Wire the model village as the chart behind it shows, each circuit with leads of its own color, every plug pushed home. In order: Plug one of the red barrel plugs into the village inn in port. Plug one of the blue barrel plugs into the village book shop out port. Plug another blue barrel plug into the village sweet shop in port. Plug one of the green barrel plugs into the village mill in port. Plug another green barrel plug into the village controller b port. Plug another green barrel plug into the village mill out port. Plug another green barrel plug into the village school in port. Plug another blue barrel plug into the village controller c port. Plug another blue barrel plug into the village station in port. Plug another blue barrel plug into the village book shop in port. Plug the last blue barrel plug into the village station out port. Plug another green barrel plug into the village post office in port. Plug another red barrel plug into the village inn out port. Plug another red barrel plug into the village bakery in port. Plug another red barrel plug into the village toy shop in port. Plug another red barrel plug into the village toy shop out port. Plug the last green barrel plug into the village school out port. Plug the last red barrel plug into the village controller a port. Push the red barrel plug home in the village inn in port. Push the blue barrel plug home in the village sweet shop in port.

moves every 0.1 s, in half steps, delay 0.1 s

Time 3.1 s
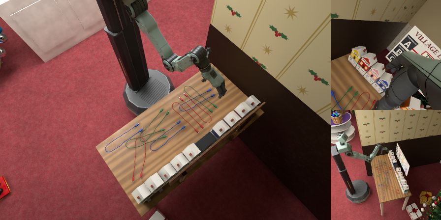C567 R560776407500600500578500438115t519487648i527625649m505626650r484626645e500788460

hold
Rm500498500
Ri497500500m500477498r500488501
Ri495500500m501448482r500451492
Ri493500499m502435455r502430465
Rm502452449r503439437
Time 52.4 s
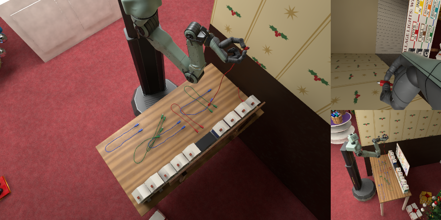C567 R585693412595470492512560421000t520543629i525569631m508554576r487551567e537780438

R515516572525518486500
R509518574522516487500
R503520573520516489500
R499520572520514489500
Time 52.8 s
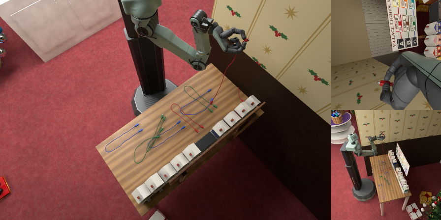C567 R587697427590464475509571430000t520543629i525569631m508554576r487551567e546783463

R494520571518512490500
R492520570516512490500
R491520568516512490500
R489522568516512490500
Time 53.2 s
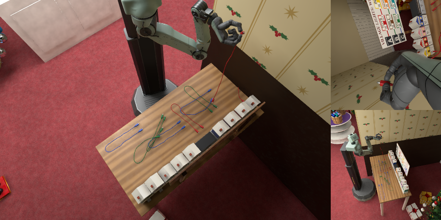C567 R586701440585462464509578438000t520543629i525569631m508554576r487551567e546786480

R487522569515510492500
R485522567513510493500
R484522563511508493500
R487524557509506496500
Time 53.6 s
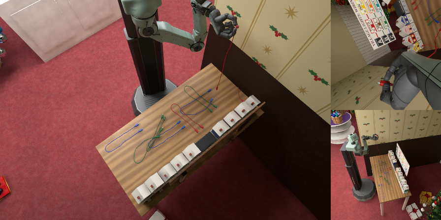C567 R583706454579461454509584446000t520543629i525569631m508554576r487551567e542789500

R491534539506506501500
R499542521503504505500
R507552503501500512500
R514560489498498517500
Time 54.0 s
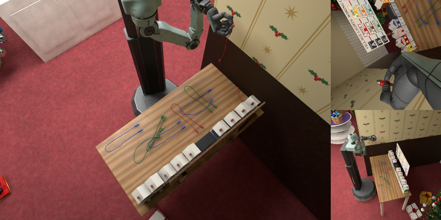C567 R581714462579464450506586449000t520543629i525569631m508554576r487551567e534795509

R516562482496496517500
R514562480496494517500
R512562481496492519500
R514562482496492519500
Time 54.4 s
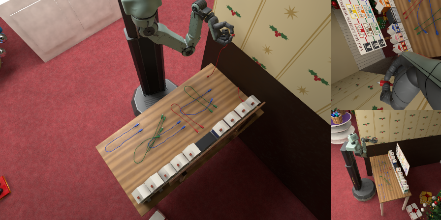C567 R585729458584474453496584446000t520543629i525569631m508554576r487551567e527803502

R514562482498492519500
R514562480498490519500
R512564481498488519500
R508564480500488518500
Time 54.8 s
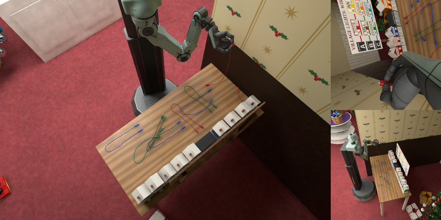C567 R589743454590485460488582444000t520543629i525569631m508554576r487551567e519810494

R506562480500490518500t504516492i504482487
R506562482501492520500
R508562482503496520500
R508562482503500520500
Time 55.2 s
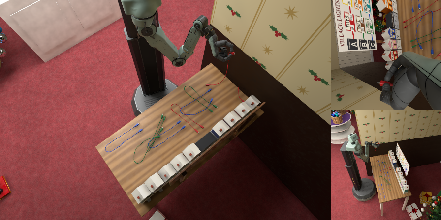C567 R590758450594499466481580443000t520542629i524568631m508554576r487551567e511815488

R510564483501504522500
R515562484501506522500
R517562484499506523500
R517560486500508525500
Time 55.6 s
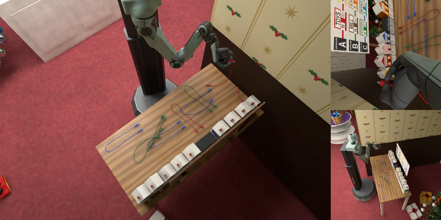C567 R593773446592514463466576445000t520542629i524568631m508554576r487551567e508817485

R517560486500508525500
R519560485500508525500
R519562485500508525500
R519560485497506523500
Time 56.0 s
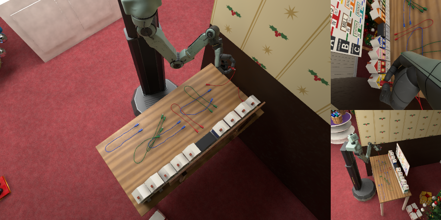C567 R597787443585530458449568447000t521542630i524568631m508554576r487551567e508817485

R519560483497506523500
R519560483497506523500
R519560485500504525500
R519562485500504525500
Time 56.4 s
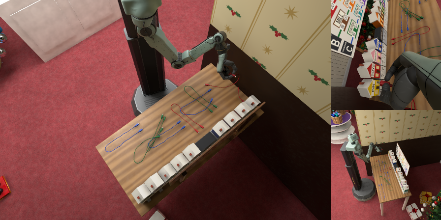C567 R601802439576544453436556448000t521542630i524568631m508554576r487551567e510816484

R521562485500504525500
R521560483502502524500
R521560483504502524500
R521560483504502524500
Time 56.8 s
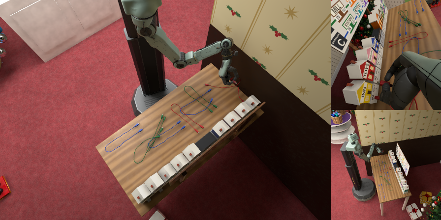C567 R605816435565558451425543450000t521542630i524568631m508554576r487551567e514814483

R521560485508500525500
R521560483510500524500
R520560481512500524500t502517491i504482488
R518560481516500523500
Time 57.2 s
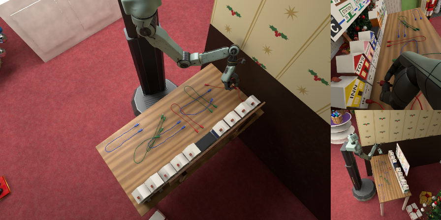C567 R610832431551573455417529453000t521542630i524568631m508554576r487551567e523808479

R514560480517498521500
R512562481516496517500
R510562481515494511500
R510560481512494505500
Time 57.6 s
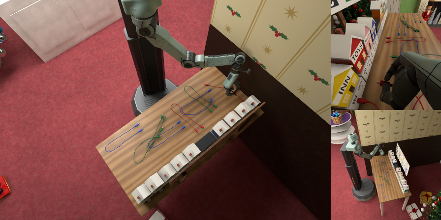C567 R613847427541584466414524454000t521542630i525568631m508554576r487551567e530803475

R511556479507494503500
R515550476504494499500
R519540475
R519530475502498500500
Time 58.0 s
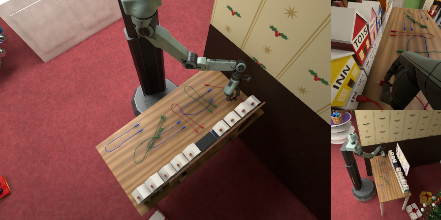C567 R616859422542586470415524452000t521542630i525568631m508554576r487551567e532800471

R514518480
R507512488
R505504495
hold
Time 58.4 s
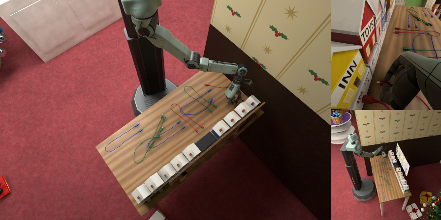C567 R618862419542586471416525452000t521542630i525568631m508554576r487551567e535798470

hold
hold
R503500493
R507498488502498500500
R508498484
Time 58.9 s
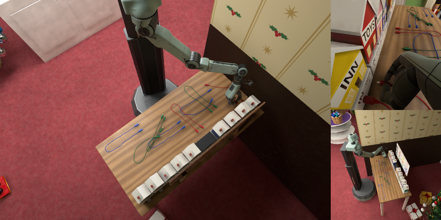C567 R619862417542586471416525452000t521542630i525568631m508554576r487551567e536796469

R508498484502498501500
R509498488
R508500492
R508500492
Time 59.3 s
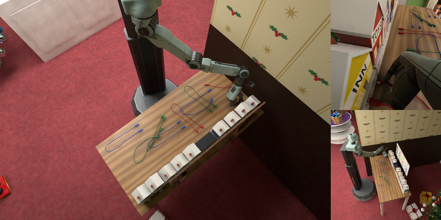C567 R621862415542587473416525451000t521542630i525568631m508554576r487551567e538794467

R508498490
R506500490
R506500490
hold
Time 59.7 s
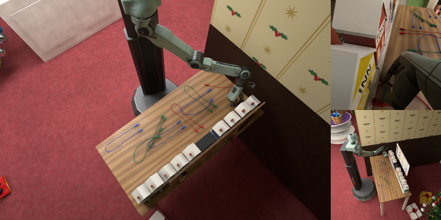C567 R622862413542587473416525451000t519542629i525568631m508554576r487551567e540791466

hold
R505500495
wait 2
R500500500
R496500507
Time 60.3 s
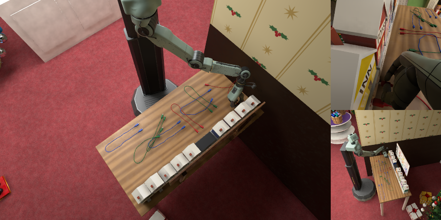C567 R622862413542587473416525451000t518542629i525568631m508554576r487551567e540791466

R489502513
R486500518
R484500520
R488500517
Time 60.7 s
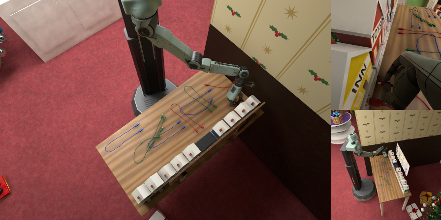C567 R620862415542587473416525451000t518542629i525568631m508554576r487551567e537795467

R492502510
R499500502
hold
hold
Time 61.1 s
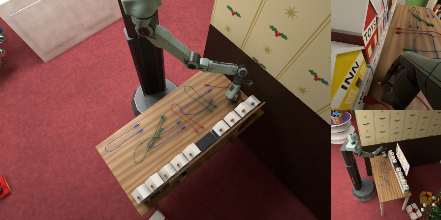C567 R619862418542587473416525451000t518542629i525568631m508554576r487551567e535797469

R503498493
R507498488500502502500
R511498485502502501500
R513498487502502501500
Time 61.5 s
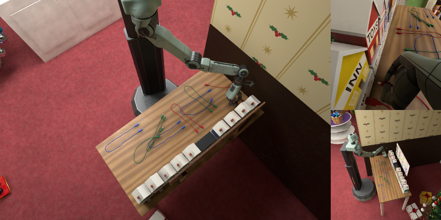C567 R620861416541587473416525452000t518542629i525568631m508554576r487551567e537795468

R509500488
R507498488
R506498490
R508498490
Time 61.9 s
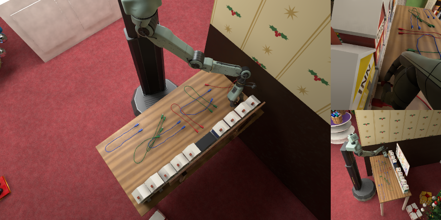C567 R622861413540587473415524453000t518542629i525568631m508554576r487551567e541791466

R506500492
R508500490
Rt506517491
hold
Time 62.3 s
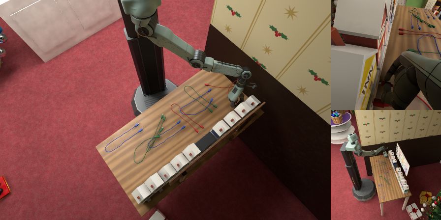C567 R622861413540588473415524453000t517542629i525568631m508554576r487551567e542788465

hold
hold
R508500490
R511500485
R514498482
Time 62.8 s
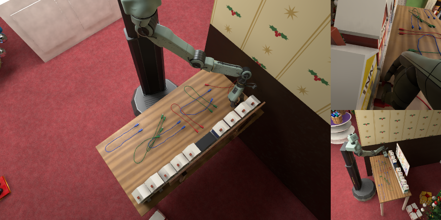C567 R623861413540588473415524453000t517542629i525568631m508554576r487551567e543788465

R514498482
R514498482
R512500483
R511500485
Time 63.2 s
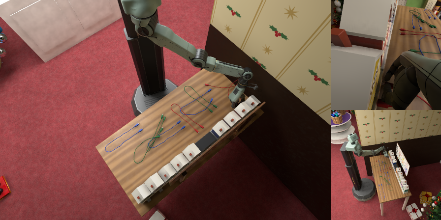C567 R624861411540588473415524453000t517542629i525568631m508554576r487551567e545784464

Rt508517491i503483489
hold
Rt508518490i502485492
R504500493t504513494i501489496
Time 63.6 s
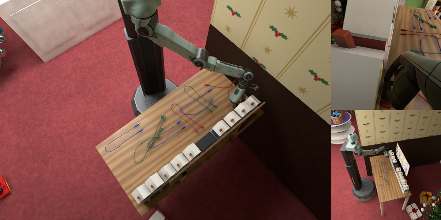C567 R625861410540588473415524453000t521548625i527562626m508554576r487551567e546783463

R501500496
R500500500
R500504500t504514494i502488494
R500502500t504514493
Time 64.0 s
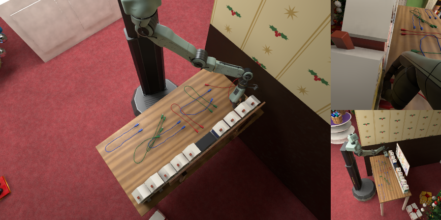C567 R624861410540587473415524453000t520549626i526561628m508554576r487551567e545785463

Ri502487493
Rt504513493i502489493m500501498r500501499
Rt504508496i502493496m500501497r500501497
Rt503504498i501497499
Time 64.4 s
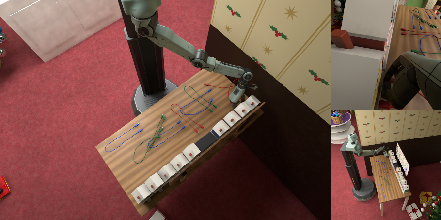C567 R624861410540587473415524453000t520549627i526561629m508554576r486552567e545785463

Rt502501498i499500499m500499500r500499500
Rt501493500i497508501m500499506r500498506
Rt501486503i497516502m500498512r500497512
Rt501486502i498517503m500496511r500498509
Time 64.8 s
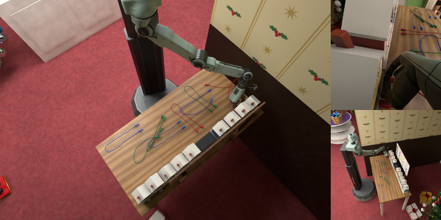C567 R625861410540587473415524453000t522545627i526565629m508554577r487550568e545784463

Rt500490502i498511501m500499509r500499507
Rt501495500i499504500m500501506r500499505
Ri499500500
Rt502499500r500500502
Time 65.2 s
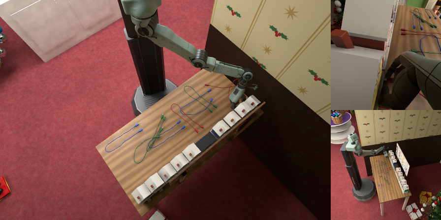C567 R624861410540587473415524453012t521535629i524579631m508552588r487548578e545785464

R498496500i500499500
R497490503t502500501
R493480506
R488470509t501502500i500499500
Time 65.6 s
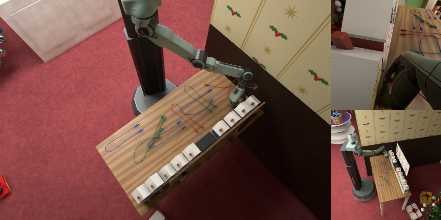C567 R624860411540587473415524453013t522534629i524578631m508553590r487548580e544786464

R477470518497502503500t500501500
R467478526490506511500
R461496536486508518500
R458510541480510521500
